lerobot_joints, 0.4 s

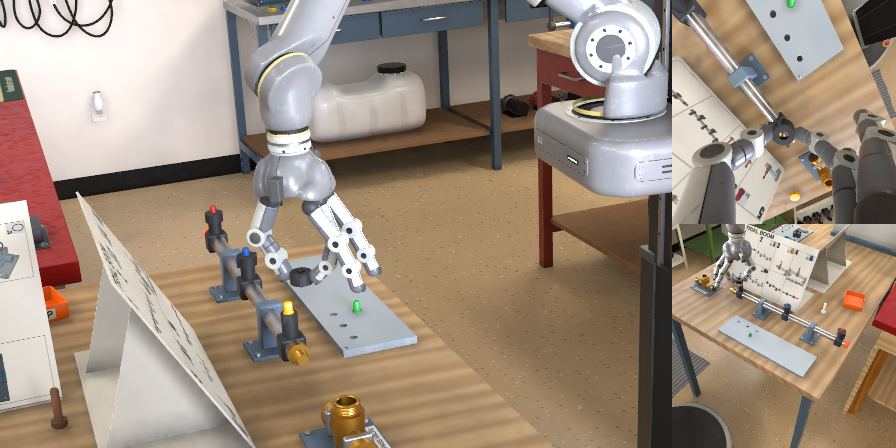R joints 32 43 47 111 -58 54 -122, 564 47 167, -1 0 -100, -85 53 0, 26, tips 0 -26 175, 30 99 175, 0 23 178, -30 96 176. Torso joints 909. Base. Camera 786 1535 735, -17 -93 -32, -98 21 -7
{"j1.pos": 31.8, "j2.pos": 43.1, "j3.pos": 46.7, "j4.pos": 110.9, "j5.pos": -57.8, "j6.pos": 53.6, "j7.pos": -122.2, "grip.pos": 17, "thumb_x.pos": 0.0, "thumb_y.pos": -26.4, "thumb_z.pos": 175.4, "index_x.pos": 30.3, "index_y.pos": 99.0, "index_z.pos": 175.1, "middle_x.pos": 0.0, "middle_y.pos": 23.4, "middle_z.pos": 177.7, "ring_x.pos": -30.3, "ring_y.pos": 95.6, "ring_z.pos": 175.8, "t1.pos": 908.6, "forward.pos": 0.0, "left.pos": 0.0, "turn_left.pos": 0.0}

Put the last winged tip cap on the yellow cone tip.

{"j1.pos": 31.2, "j2.pos": 48.1, "j3.pos": 50.6, "j4.pos": 106.0, "j5.pos": -64.0, "j6.pos": 58.8, "j7.pos": -151.2, "grip.pos": 8, "thumb_x.pos": 0.0, "thumb_y.pos": -15.6, "thumb_z.pos": 171.7, "index_x.pos": 30.3, "index_y.pos": 98.9, "index_z.pos": 175.2, "middle_x.pos": 0.0, "middle_y.pos": 6.5, "middle_z.pos": 171.8, "ring_x.pos": -30.3, "ring_y.pos": 94.9, "ring_z.pos": 176.1, "t1.pos": 909.3, "forward.pos": -0.1, "left.pos": 0.0, "turn_left.pos": 0.0}
